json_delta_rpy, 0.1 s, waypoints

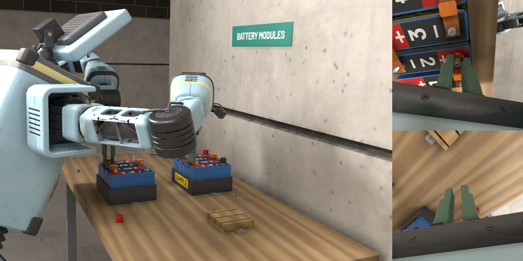R 370 -385 197, 0 0 -100, -73 -68 0, 13. L 317 -17 122, 0 1 -100, -78 63 0, 14. Base. Camera -467 -1329 495, 66 73 -17, 74 -67 3

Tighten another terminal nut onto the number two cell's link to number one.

{"right": {"position": {"x": -0.3, "y": -0.2, "z": 0.1}, "rotation": {"roll": 0.6, "pitch": 0.0, "yaw": -0.1}}, "left": {"position": {"x": 0.0, "y": 0.1, "z": 0.0}, "grip": 0.02}, "base": {"forward": 0.1, "left": 0.3, "turn_left": 0.0}}
